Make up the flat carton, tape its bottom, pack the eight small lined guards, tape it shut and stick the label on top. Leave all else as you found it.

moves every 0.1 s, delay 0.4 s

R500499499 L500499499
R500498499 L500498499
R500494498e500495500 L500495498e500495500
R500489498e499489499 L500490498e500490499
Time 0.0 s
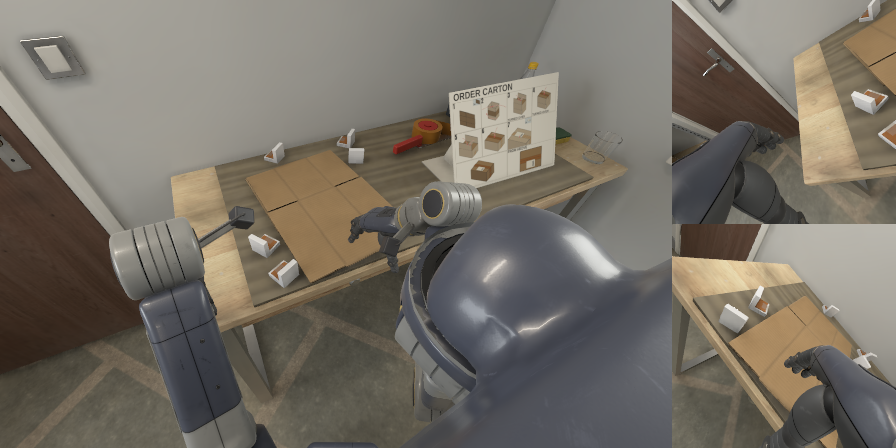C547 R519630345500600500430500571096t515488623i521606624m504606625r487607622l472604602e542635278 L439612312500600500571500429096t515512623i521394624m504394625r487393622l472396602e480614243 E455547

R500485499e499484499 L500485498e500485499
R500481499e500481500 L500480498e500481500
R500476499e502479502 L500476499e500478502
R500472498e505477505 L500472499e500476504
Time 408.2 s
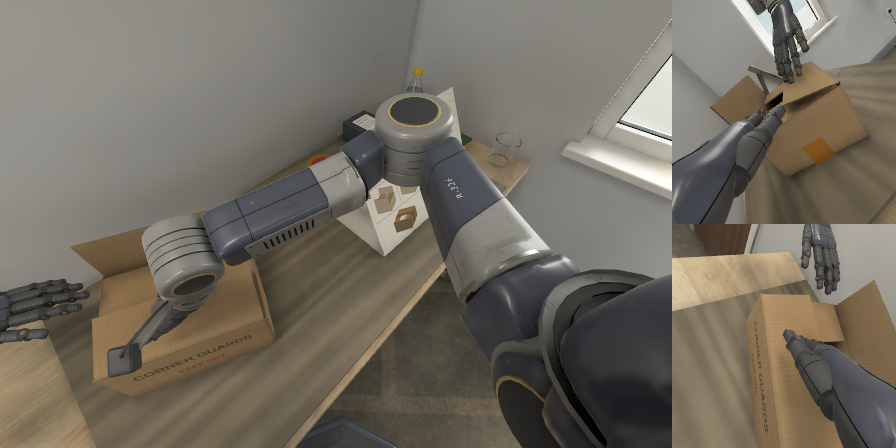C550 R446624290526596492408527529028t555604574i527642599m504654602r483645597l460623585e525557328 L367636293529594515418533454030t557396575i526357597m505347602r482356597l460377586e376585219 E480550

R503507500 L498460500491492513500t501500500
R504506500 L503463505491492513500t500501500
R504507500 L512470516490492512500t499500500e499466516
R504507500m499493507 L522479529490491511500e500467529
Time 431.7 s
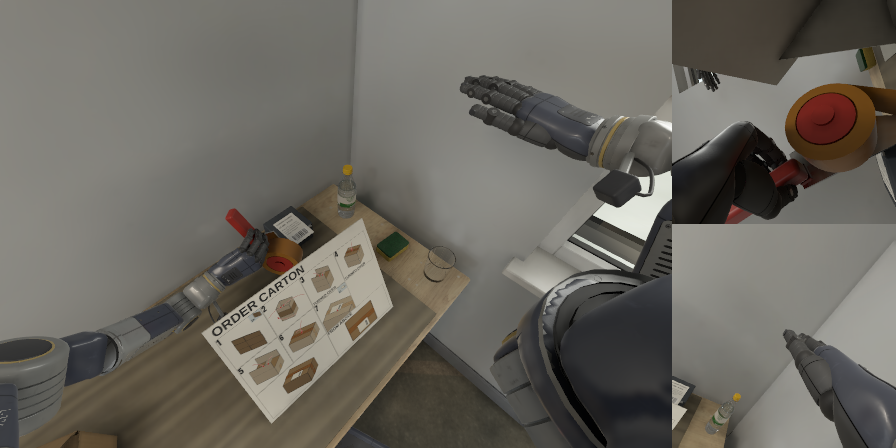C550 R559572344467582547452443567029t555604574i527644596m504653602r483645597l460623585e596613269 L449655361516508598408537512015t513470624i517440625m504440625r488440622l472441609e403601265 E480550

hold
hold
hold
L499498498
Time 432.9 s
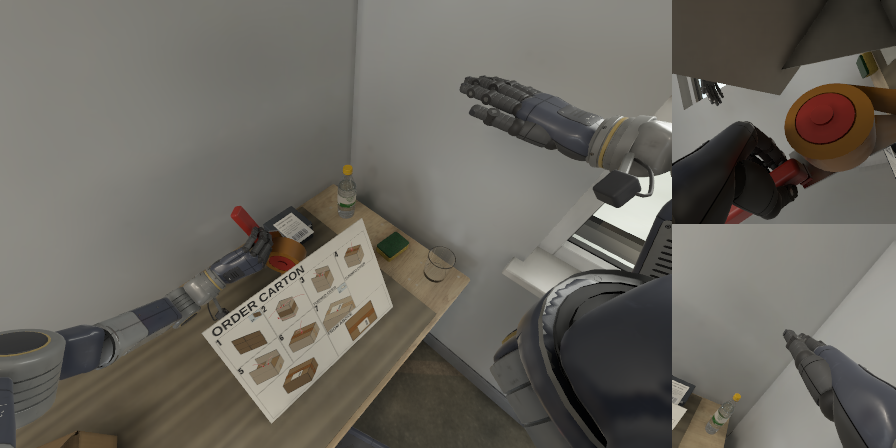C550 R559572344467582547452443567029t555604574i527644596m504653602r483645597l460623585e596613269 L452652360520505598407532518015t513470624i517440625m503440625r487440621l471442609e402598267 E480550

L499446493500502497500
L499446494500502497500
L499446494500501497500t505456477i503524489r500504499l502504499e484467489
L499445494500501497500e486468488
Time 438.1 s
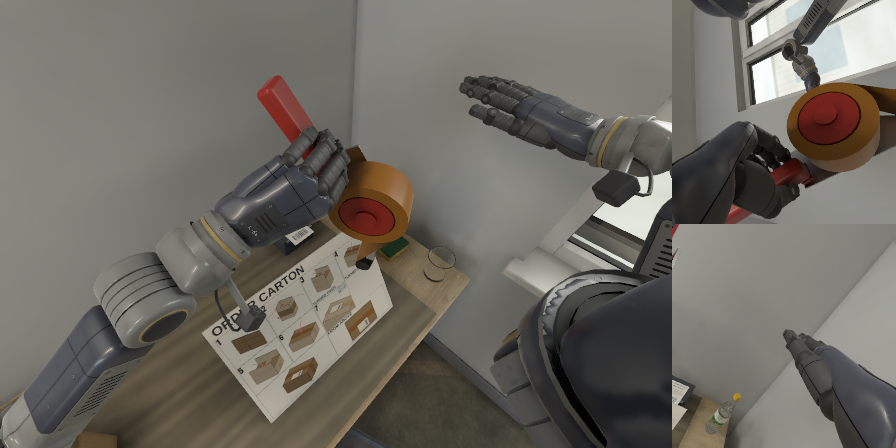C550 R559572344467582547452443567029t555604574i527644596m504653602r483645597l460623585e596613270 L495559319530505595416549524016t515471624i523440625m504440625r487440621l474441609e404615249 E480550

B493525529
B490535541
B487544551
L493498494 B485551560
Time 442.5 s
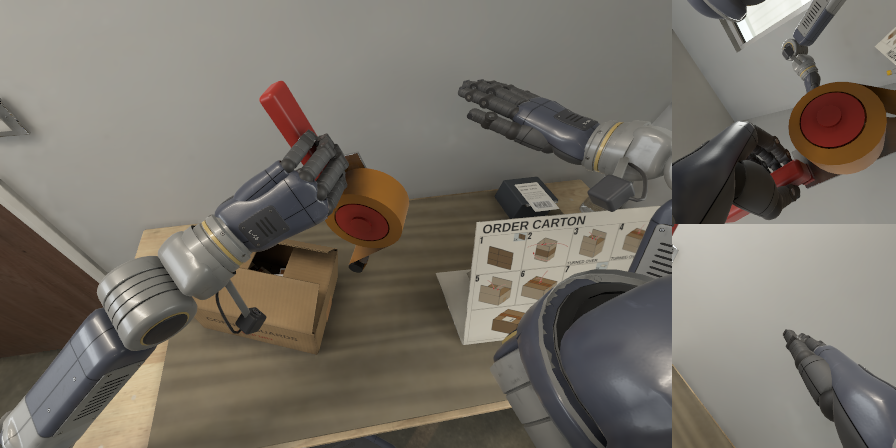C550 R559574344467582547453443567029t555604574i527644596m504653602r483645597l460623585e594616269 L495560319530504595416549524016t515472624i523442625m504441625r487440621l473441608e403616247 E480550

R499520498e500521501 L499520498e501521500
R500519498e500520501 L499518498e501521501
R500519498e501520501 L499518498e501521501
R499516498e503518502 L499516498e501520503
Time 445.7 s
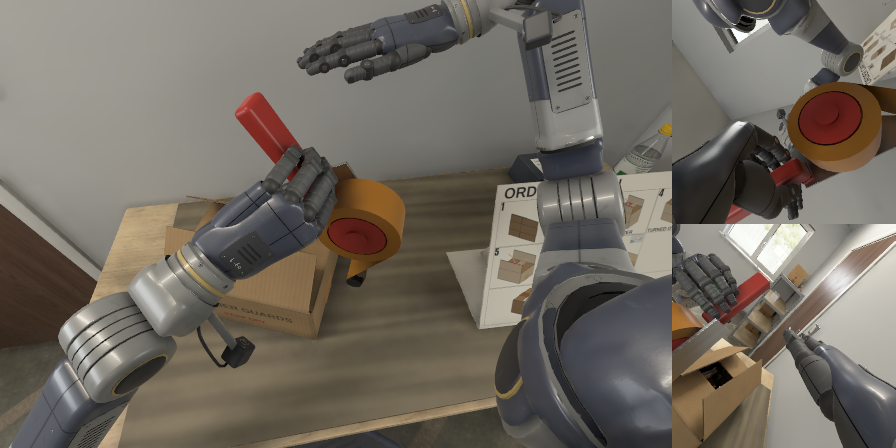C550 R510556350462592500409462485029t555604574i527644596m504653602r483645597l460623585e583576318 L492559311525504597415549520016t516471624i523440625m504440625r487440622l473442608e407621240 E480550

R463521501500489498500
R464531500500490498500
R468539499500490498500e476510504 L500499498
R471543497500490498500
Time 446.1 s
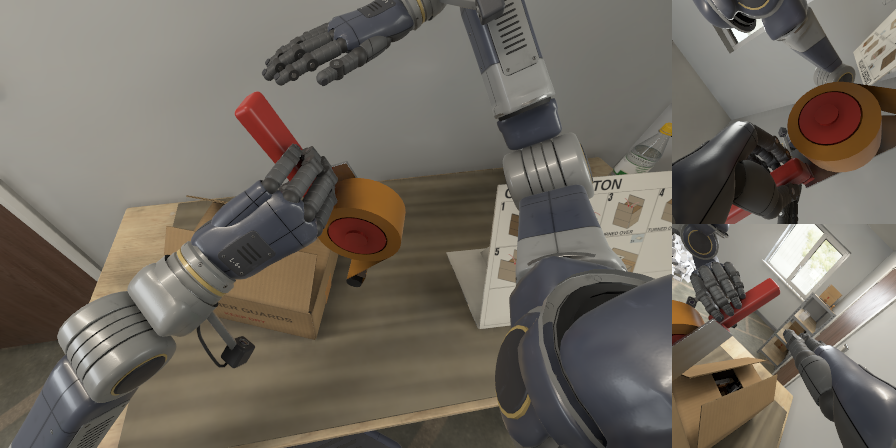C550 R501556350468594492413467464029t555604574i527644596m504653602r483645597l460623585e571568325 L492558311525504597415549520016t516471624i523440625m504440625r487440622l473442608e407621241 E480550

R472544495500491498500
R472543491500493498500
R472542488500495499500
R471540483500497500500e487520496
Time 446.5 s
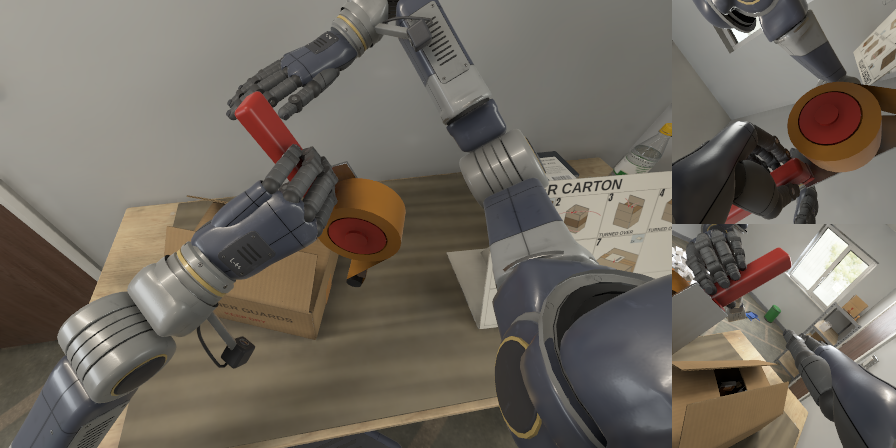C551 R484570351474595485420470448029t555604574i527644596m504653602r483645597l460623585e558571328 L492559311525504597415549520016t516471624i523440625m504440625r487440622l473442608e408621240 E480550

R471539479e491521494
R471537476
R474534477
R484521485
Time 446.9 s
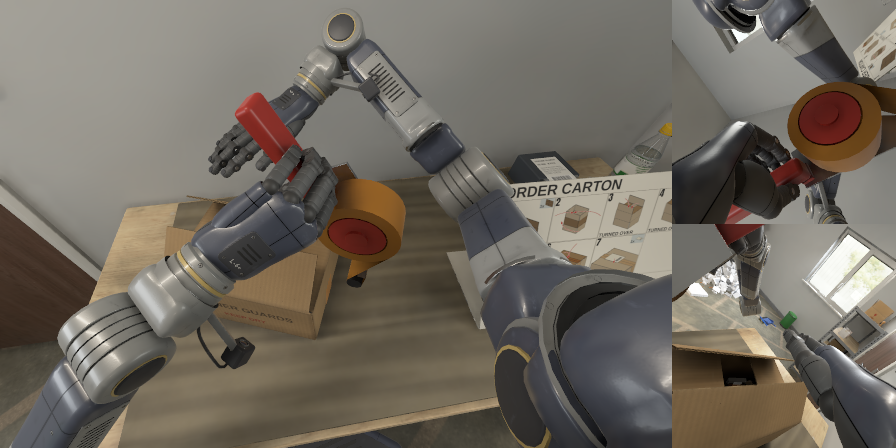C551 R472589348479596482426472439029t555604574i527644596m504653602r483645597l460623585e549579328 L492559311525504597415549520016t516471624i523440625m504440625r487440622l473442608e408621240 E480550

R495506494 Lm501511496l501503499
hold
R501499499
hold
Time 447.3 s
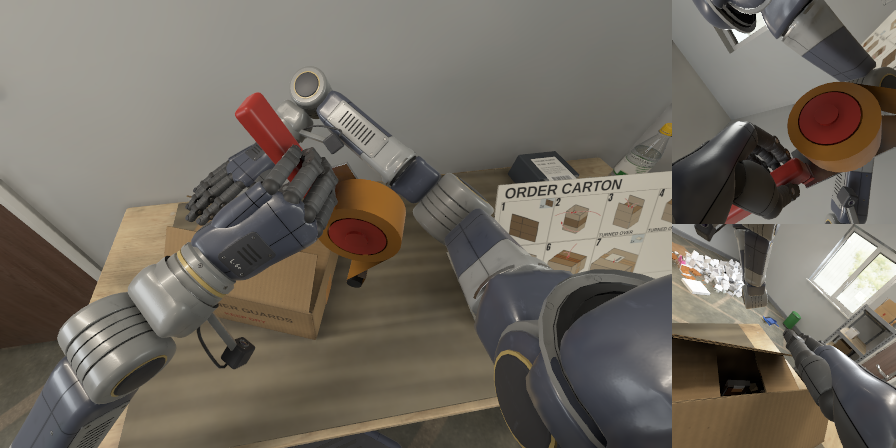C550 R460604340479596482427472438029t555604574i527644596m504653602r483645597l460623585e545589325 L492559311525504597415549520016t516471624i523440625m504440625r487440622l473442608e408621240 E480550

hold
Re503492504
Re509483507
Re512478508
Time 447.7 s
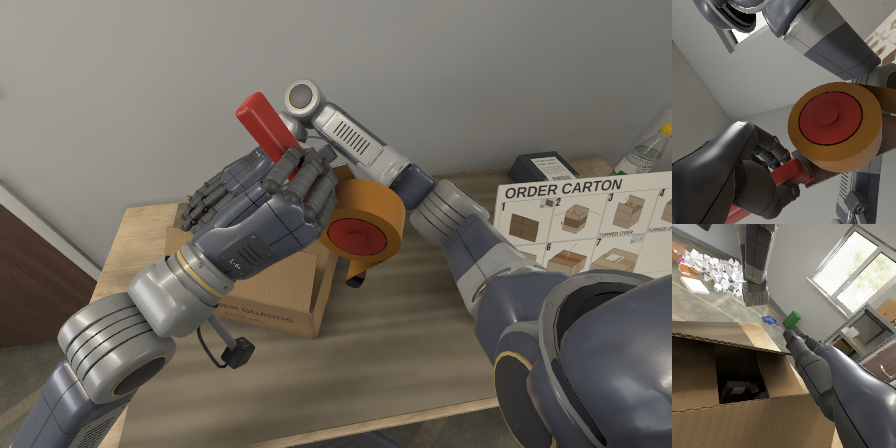C550 R458608337479596482427472438029t555604574i527644596m504653602r483645597l460623585e545590324 L492559311525504597415549520016t516471624i523440625m504440626r487440622l473441608e408621240 E480550

Re511475508
Re510474507
Re507471507
Re505471506
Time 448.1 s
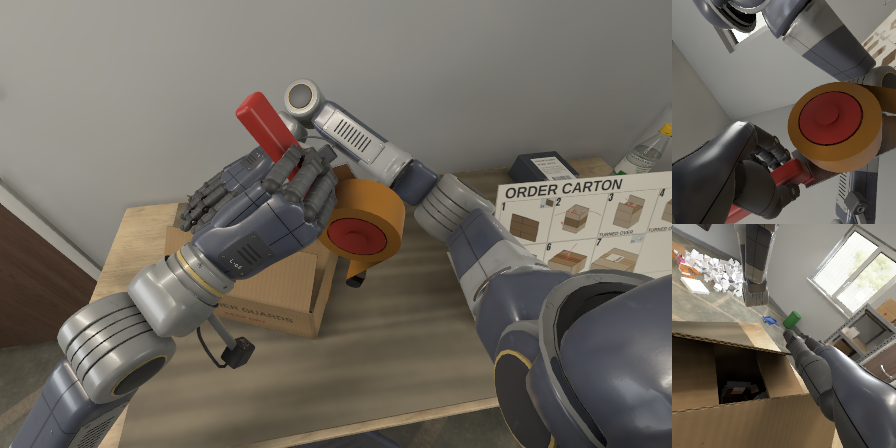C550 R458608337479596482427472438029t555604574i527644596m504653602r483645597l460623585e547587325 L492558311525504597415549520016t516471624i523440625m504440626r487440622l473441608e408621241 E480550

Re504473504
Re502472503
Re500473502
Re498476502
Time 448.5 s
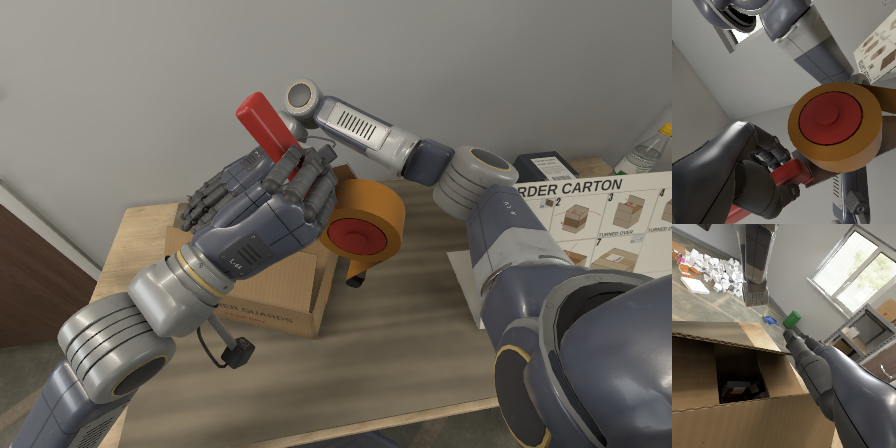C550 R458608337479596482427472438029t555604574i527644596m504653602r483645597l460623585e552575329 L492559311525504597415549520016t516471624i523440625m504440626r487440622l473441608e408621240 E480550

hold
R500500499
Lt504455476i497522490m501511494r501507497
hold
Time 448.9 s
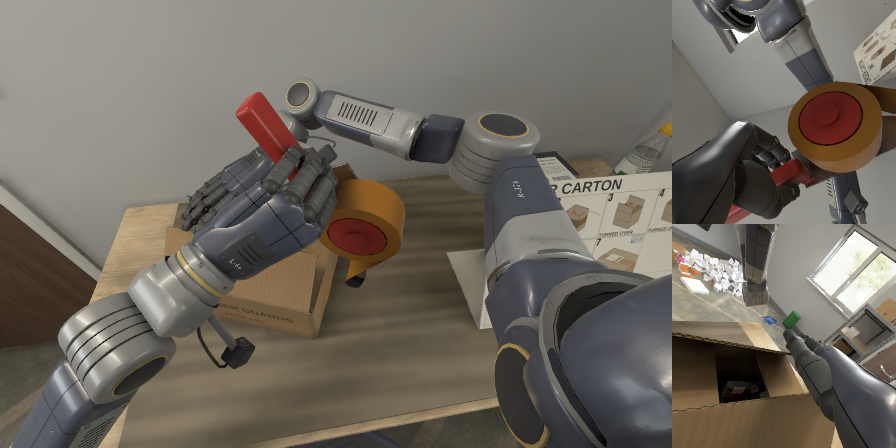C551 R458608337479596482427472438029t555604574i527644596m504653602r483645597l460623585e553563330 L492559311525504597415549520016t516471624i523440625m504440626r487440622l473441608e408621240 E480550

hold
L504512514
R500500499 L507525528500499500500i496522490m500510496l500503499
R500506499 L509527526500499502500
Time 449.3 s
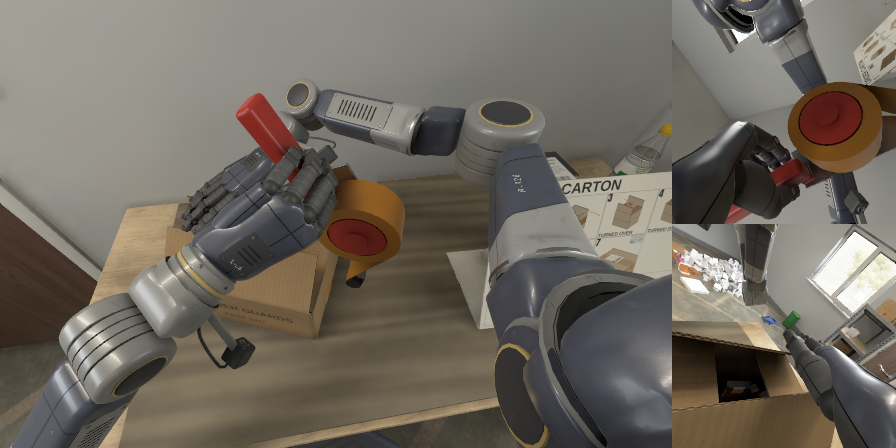C550 R458608337479596482427472438029t555604574i527644596m504653602r483645597l460623585e553560330 L492559311525504597415549520016t516471624i523440625m504440626r487440622l474441608e408621240 E480550

R501514499e498517500 L511521514501500504500i498521491
R501520498e499524499 L512516504502500507500i504517494r501506498
R500524498e498525498 L512512498502500509500
R500525499e496522498 L512510496502500509500i503519493m501511495
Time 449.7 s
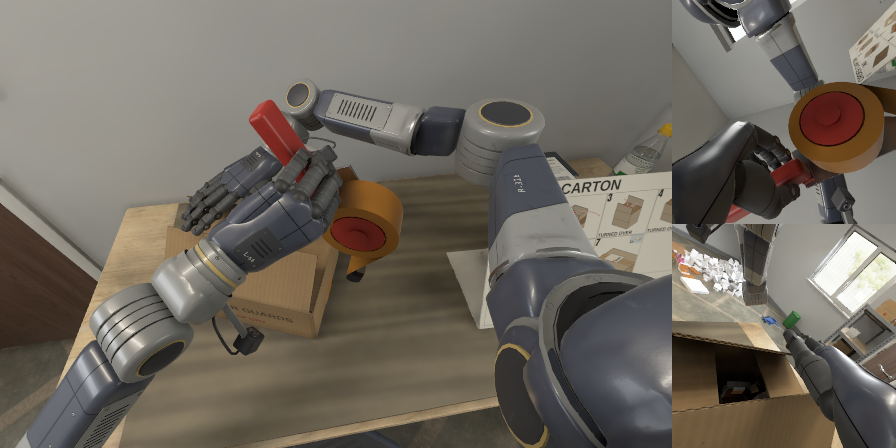C550 R458608338479596482427472438029t555604574i527644596m504653602r483645597l460623585e553560330 L493564317524505597415549519016t516471624i521440625m505440625r487440621l474441608e408621240 E480550

R501528499l500499501e496516498 L511511496502501509500i500522491
R501534499i500501499m500499502l499499501e494515498 L508512497502500509500
R500538499l498498502 L505513500502500508500
R499530497t501498502i500498501m500498503l497495505 L502513500501500506500t501455476i496522489m499510495
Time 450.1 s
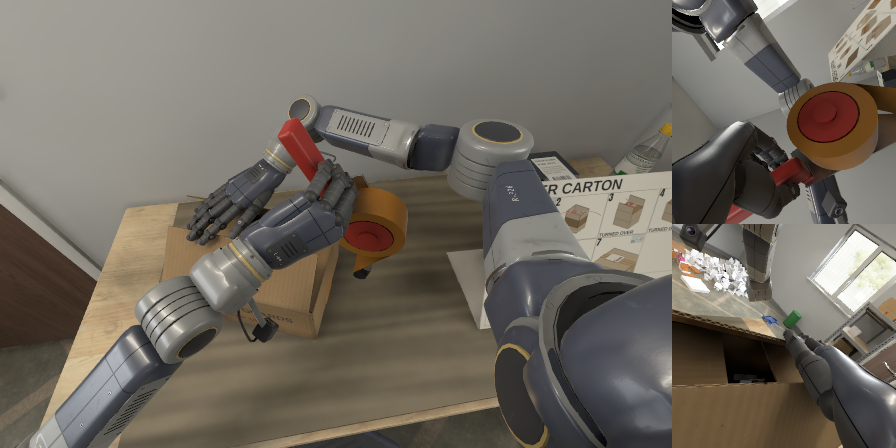C551 R458615337479596482427472438030t555604574i527644596m504654601r483645597l460623585e553568329 L498572321524505597411541520015t516470624i519439625m504440626r487441621l473442608e408620242 E480550

R500519497i500497503m499495506r505498503 L499514498501500505500
R500517495i499497503m499494507r506497504 L498514497501500504500i493523489
R500516495t500499502m499493508r507497505l500501500 L496512498501500504500
R500513496t501499501m499493508r507494508 L497507499
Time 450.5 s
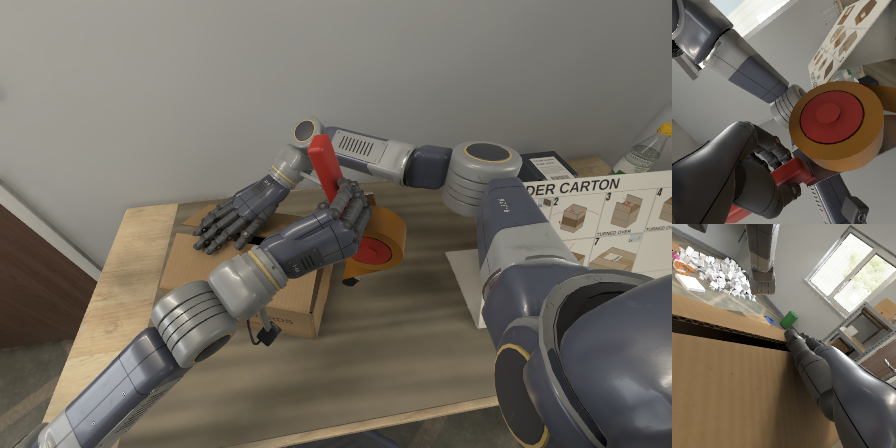C550 R457624338475595481427469440031t555605573i527645595m505656599r477647594l461625583e552576329 L502577321523505597406527521016t517471624i524440625m506440625r488440621l474441608e408620244 E480550

R500507497503498496500t501500500i501498503m501494507r504494507 L499502499500500501500t504453475i495520491
R500505497t501501499r502494507l501498502 L500499499
Rm501494507l501497503
Rr500495506l501498501 L499499499500500501500i494522490
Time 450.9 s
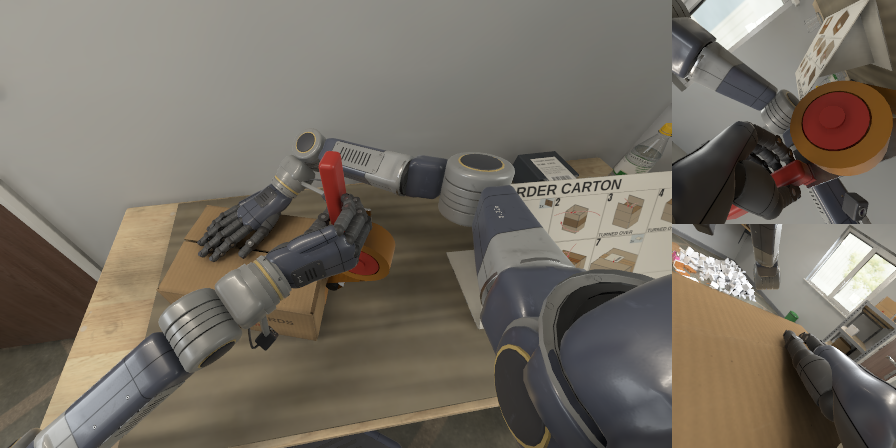C550 R458631338475595480427468440032t555604575i526645595m504656599r481649592l459623585e551579328 L502584320523505597404519522016t516473625i526443624m505441625r488440621l475441608e405619242 E480550

Rt501500500m502493507r500495506l501500500 L500499498502499506500
Rt499500500m502493507r499495505 L501498497505499511500i496521490
Rt499500500m502493507r499495506l501500500 L501499497506499514500i502520491m501511496
Rt497501500i502499501m503493508r499496505l500500499 L499500498505499515500e496489516
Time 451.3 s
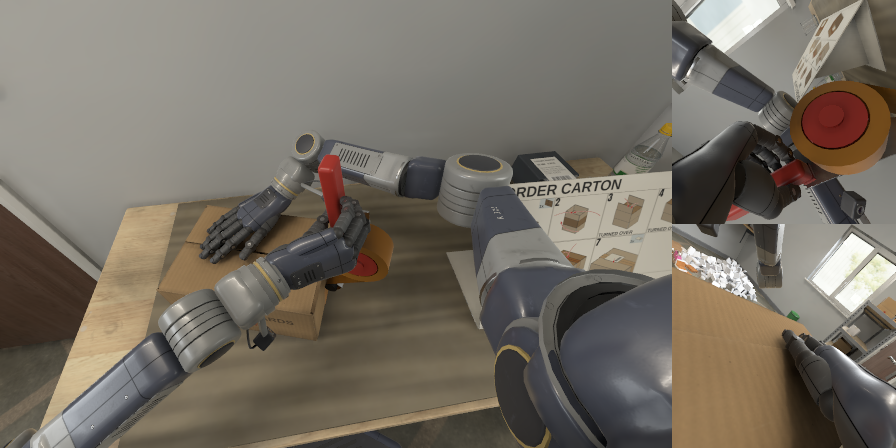C550 R457632338475595480427468439031t556603575i526644596m503655600r485646596l460623585e551579328 L501585320523505597404516522016t516472625i526442625m504441625r488440621l474441608e405619242 E480550

Rt501500500r499495505l499500500 L497499499504500515500t503456476i501523490
Rt499500500 L496498500504501515500t501458477i498527488m500512495
Rt502499500i501498502r498495505 L495499500504501516500t498459477i495531485r501506498l499498501
Rt499500500i501498502m504492508r498495505 L494499500504500516500
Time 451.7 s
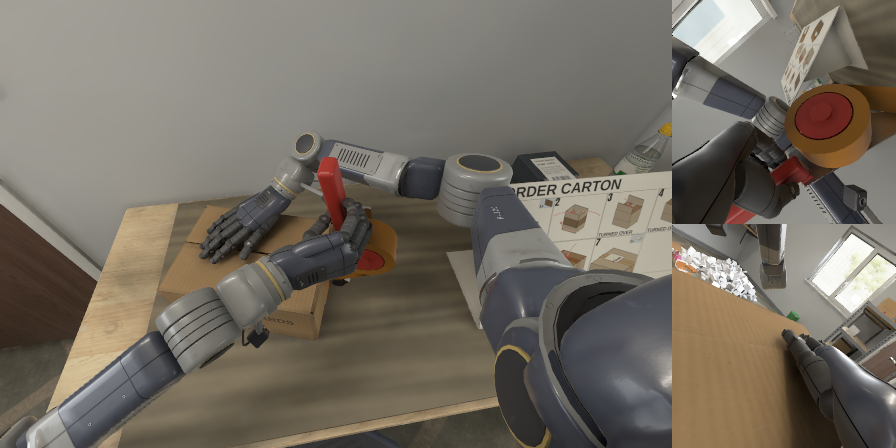C550 R457631338475595480427468439031t557603574i526644597m503654601r484646597l461623585e551579328 L502585320521503598402501521015t516469624i519439626m504440625r488441621l474443608e404616246 E480550

L494499500504500516500t495460478i499530487m500512494r500503499l499499501
Ri501498502m504492509 L494499500504501516500
Rr498495505 L494499500504501516500
Rt501500500m505492509r497495505 L494499501504500516500t490463479i500533486l500501500
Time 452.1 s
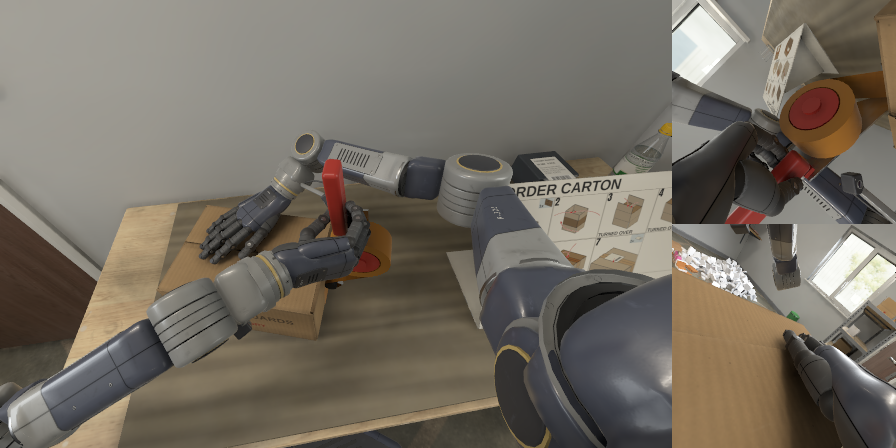C550 R457631338475595480427468439030t555604574i527644596m503654601r484645597l460623585e551579328 L500585320521502598405477521014t522466623i520435626m505440626r488445620l474443608e399607254 E480550

L494500501504500517500
Rm505493508r497495506 L495500500503501516500t486465479i501534485r500501500l500501500
Rm506493508 L496499500502500510500t484465479i503534486l500501500
Rm506494507 Li503531488
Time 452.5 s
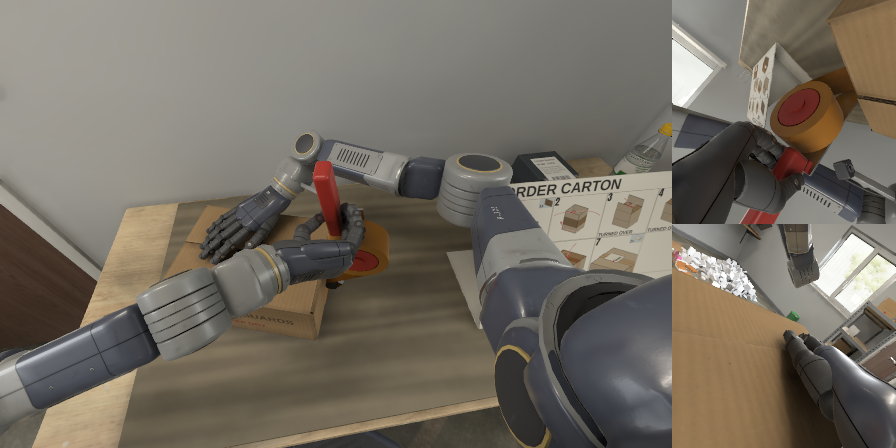C550 R457631338475595480427468439030t555604574i527643597m503654601r484645597l460623585e551579328 L498585320522501597413455520011t527463622i520432627m504442625r488447619l473442609e395596262 E480550

Rm506492508r497495505 L498499500501500502500
hold
Lt482467480i500533487m501506497r500501500l500501500
Rm506493507r497495505 L496499500
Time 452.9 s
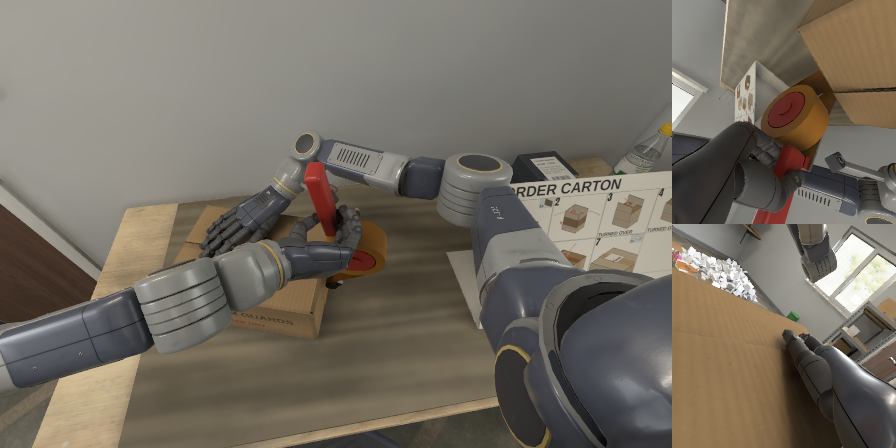C550 R457631338475595480427468439030t556604574i527643597m503654601r483645597l460623585e551579328 L497585321523502597424438519008t530461622i516432626m504444624r488448619l473443609e394586267 E480550

R501506499m506492508 L495496500501499504500
L493492501m500504498r500501500
Rm506491508 L492490501502499504500
L492490501502500505500
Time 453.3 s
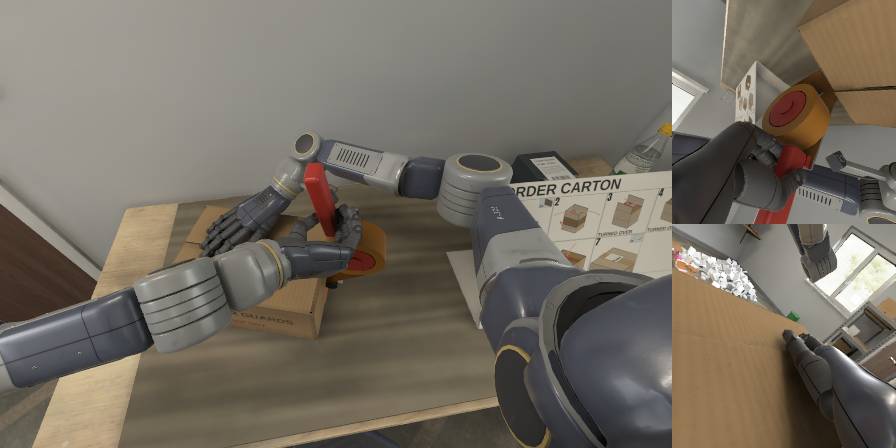C550 R457631338475595480427468439030t556604574i527643597m504654601r483645598l460623585e551579328 L497585321524501597424439520008t532461621i520431627m504445623r488448619l473444609e394586267 E480550

L492490501502500505500
Rm506490509 L491489502
L491490502502499503500m500501500r500499501l500499500
L490490502
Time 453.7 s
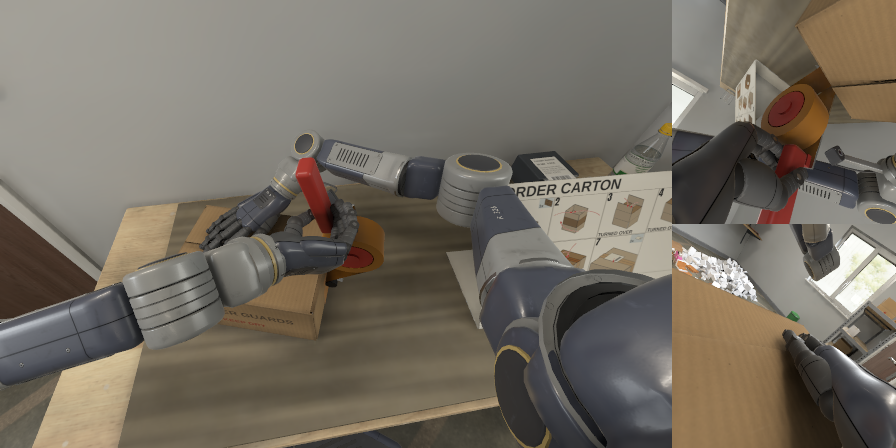C550 R457631338475595480427468439030t556604574i527643597m504654601r483645598l460623585e551579328 L496583321524501597424438519007t534461621i521431627m505447623r488450619l473445609e392583267 E480550

Rm507491509r496495505 L489491502501499501500
L488493502500499499500m500504497r500499500l500501500
L488495502499499497500
L487496502499499496500
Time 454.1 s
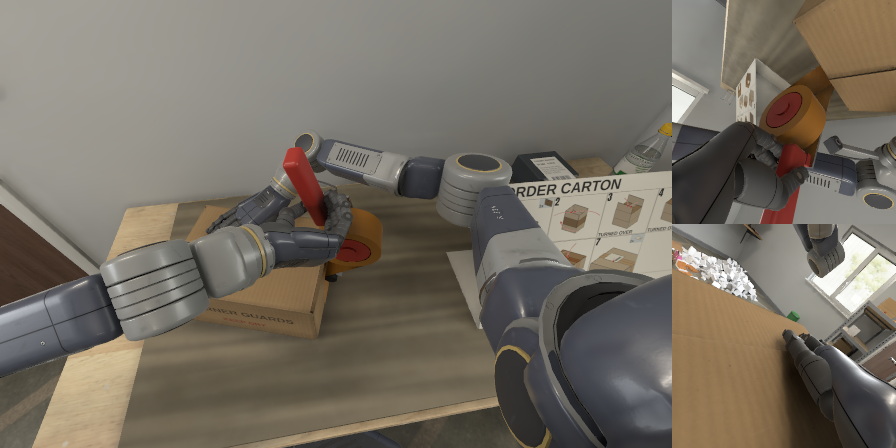C550 R457631338475595480427468439029t556604574i527643597m504653601r483645598l460623585e551579328 L493578321525500597425437519006t536460621i521431627m505448622r488450619l473444609e390579266 E480550

Rm506491510 L487497503499499495500m500501499r500501500l500499500
L487498502499499494500
Rr497496505 L487498502499499494500
Rm506491509 L488497502499499494500t478467481m500503499r500499500l500501500
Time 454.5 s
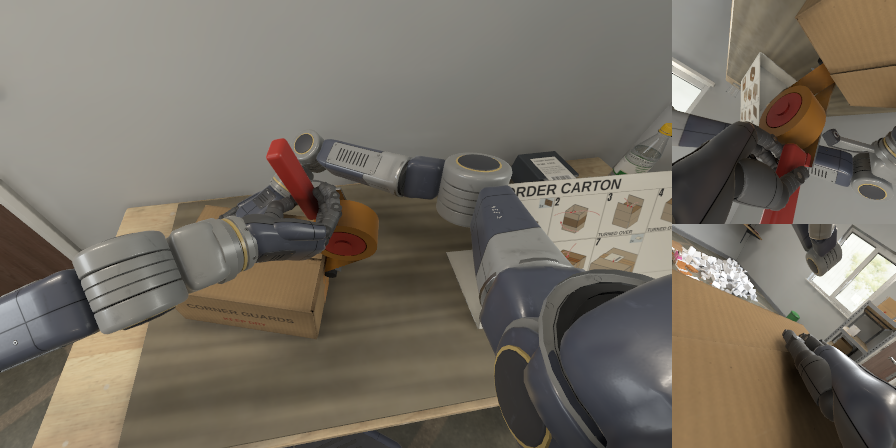C550 R457631338475595480427469439029t556604574i527643597m504653601r482645598l460623585e551579328 L490576322525499597421442520005t536460621i521431627m505449621r488448620l473445609e387580261 E480550

L491498502
Rr498493506
Rr498493507 Lm500504498r500501500l499500500
Rm506491509r498495505
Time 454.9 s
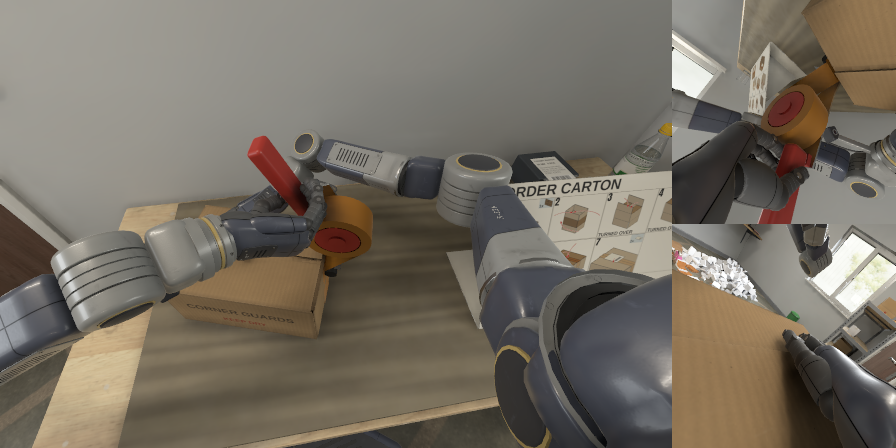C550 R457631338475595480427468439030t556604574i527643597m504654601r482645597l460623585e551579328 L486575323525499597414453522006t536461621i522431627m505448621r488449620l473444609e384584253 E480550

Rr498496503
L497499500501499502500r500499500l500499500
L493499500500499498500
Ri500499502 L489499501499499494500
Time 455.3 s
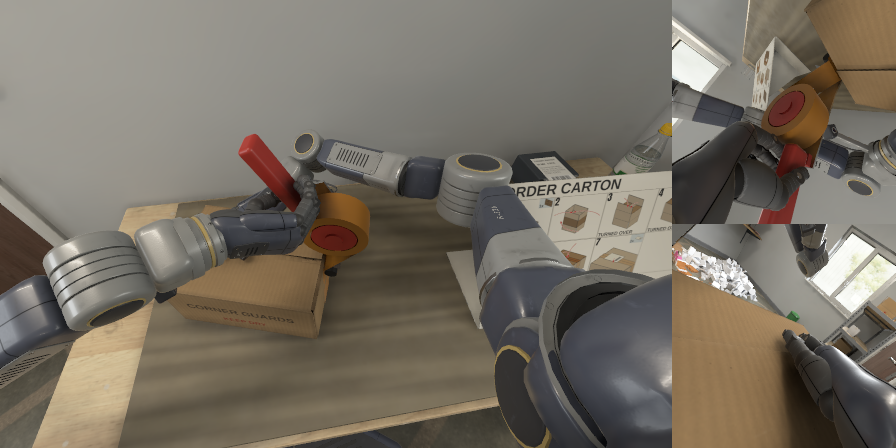C550 R457631338475595480427468439030t556604574i527643597m504653602r482644598l460623585e551579328 L484574323525499597412457522006t536461621i522431627m504449622r488448620l473445609e383585251 E480550

Rm506491510r497497503 L486499501499500493500r500501500l500501500
L486499501499500493500
Ri501500500 L487499501498499492500
Ri501499501m506489511r498497504 L487499501498499492500r500499500l500499500
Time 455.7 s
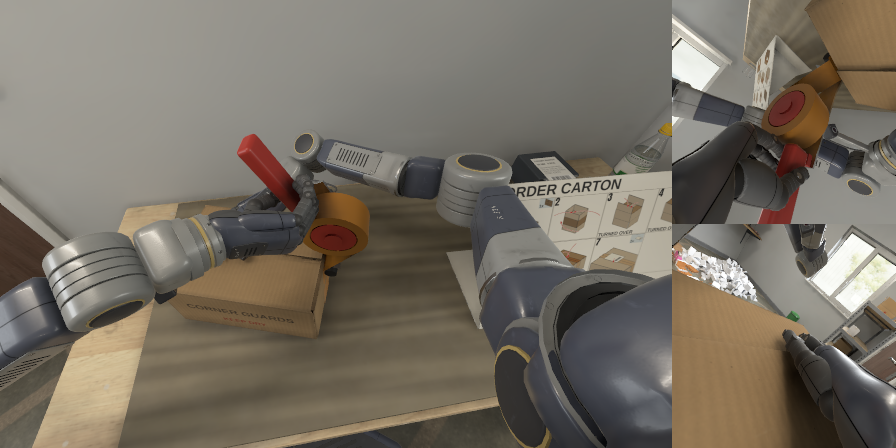C550 R457631338475595480427468439030t556604574i527643597m504654602r482644597l460623585e551579328 L483574323525498597411460522006t536461621i522431627m504449622r488448620l473444609e382586249 E480550

Rm506488511l501500500 L487499501498500492500e495500484
Ri501500500 L487498501499500491500e497500485
Rm506490510r498495506 L487498501499499491500i496531487r500501500l500501500
Rm506491509 L487499502498499491500
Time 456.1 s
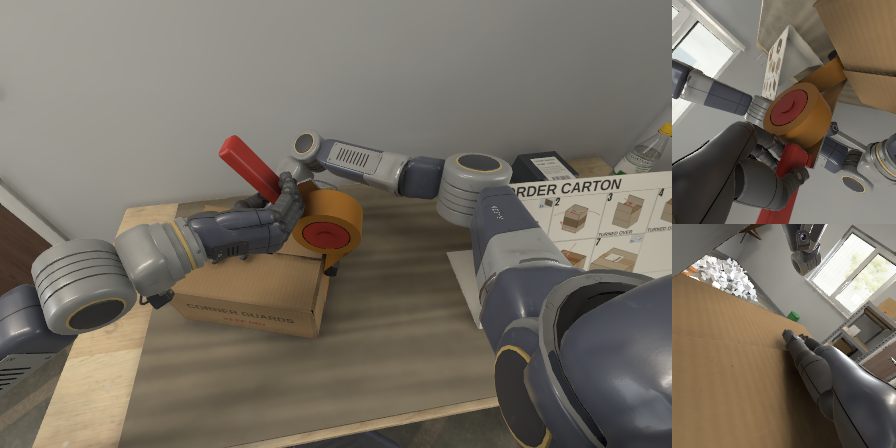C550 R457631338475595480427468439030t556604574i527644597m504654602r482645596l460623585e551579328 L479574323525497597407471523006t535461621i523431627m504449622r488449620l473445609e380588241 E480550

Ri499499501r498495506 L487500502498499492500
Ri499500500 L486501502498499494500t479464480i494530488m501505497r500499500l500499500e509521487
Ri499501499 L484502503498500495500e509520487
Rr498494506 L483501503499500496500
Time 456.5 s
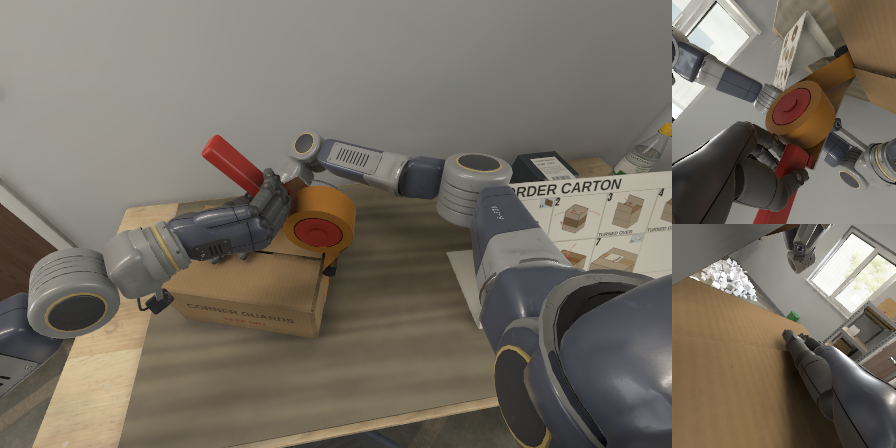C550 R457631338475595480427468439030t556604574i528644597m505653602r482645597l460623585e551579328 L474574324525496597404488524007t535462621i525432627m504448622r488448620l473444609e379590234 E480550

Ri500499500 L481500503500499498500m500504497r500501500l500501500
Ri500500499 L480501503
Ri500499501 L480502503500499501500
Rm505490509 L482503503r500499500l500499500
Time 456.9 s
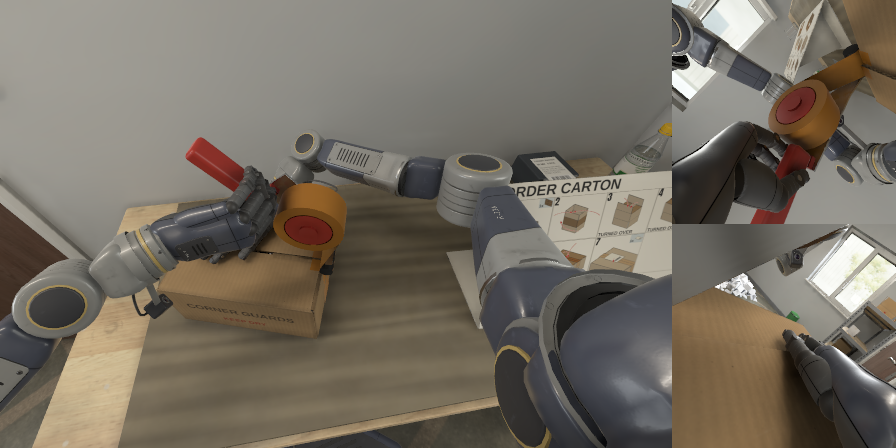C550 R457631338475595480427468439030t556604574i527644596m505654602r482646596l461623585e551579328 L469574324525497597403502525008t535463622i526432627m505448622r488448620l473444609e383600228 E480550

Rr499496504 L483503503e502503494
L483503503500499501500e501501495
Rm505490510 L482503504e501502496
Rm505489511 L484503503500500501500r500502499l500501500e501502497
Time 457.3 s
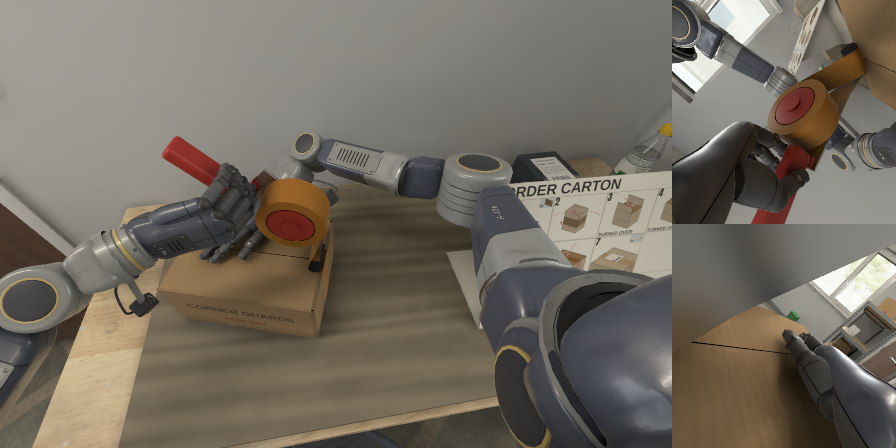C550 R457631338475595480427469439030t556604574i527644595m505654602r482644598l461623585e551579328 L463574326525496597403506525008t534463622i526432627m505448622r488449620l473445609e388607223 E480550

L490503502
hold
Rr500496504
Lr500499501
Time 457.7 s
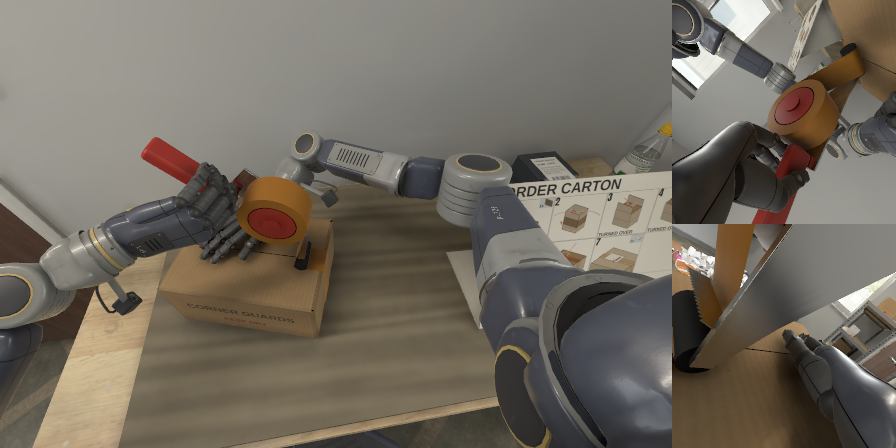C550 R457631338475595480427468439030t556604574i527644596m505654601r482644598l461623585e551579328 L454575327524495597403507524008t534463622i526432627m505448622r488448620l473443609e389609221 E480550

R501504498r500497504
R498496496503495496500i501499500m504489511
R496488495503492496500 Lr500499500
R504487503503493496500r500499501e488482505
R515490516503496496500i500501500m503493506r500502497
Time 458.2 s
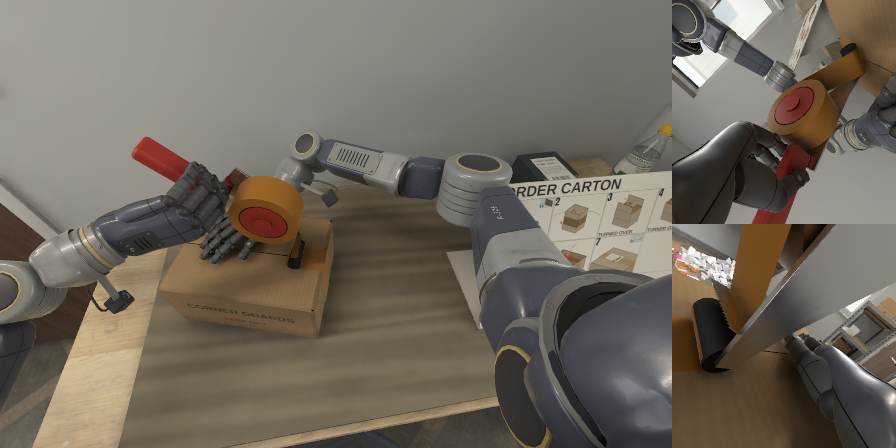C550 R457631338475595480427468439030t556604574i527644596m505653601r482644598l461623585e551579328 L452575327524495597403508525008t534463622i526432627m505448622r488450619l473444609e390610220 E480550

R523493527503498497500m501498502r500503496 Lr500501500
R527495531503499497500
R528496532503500497500m498505496
R526497531503500497500m496507493e495490501 Lr500499500
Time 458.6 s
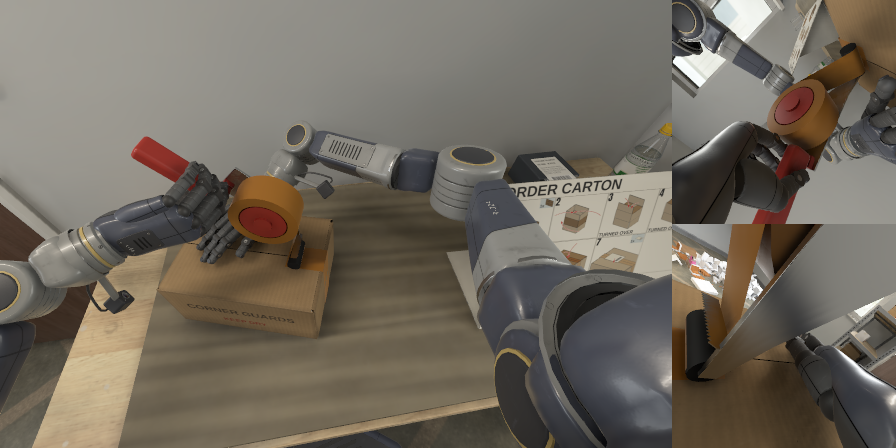C550 R457627338480596480431472434025t556604574i527643597m508646610r482641602l461623585e548575329 L452575327524495597403508525008t534463622i526432627m505448622r488448620l473444609e390610220 E480550

R521502523502500497500m496507492
R513506514502500498500m498505494
R507512506m499503497 L500502500r500501500
R503513502 L498502500
